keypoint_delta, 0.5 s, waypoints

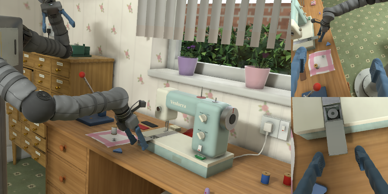R 5 478 1250, 40 84 36, 67 0 -74, 61. L -419 13 1516, 45 61 -65, -89 25 -38, 124. Camera 527, 2 21 98, 100 -7 0

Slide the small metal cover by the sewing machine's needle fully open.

R486447487499500501499500501 L500500500
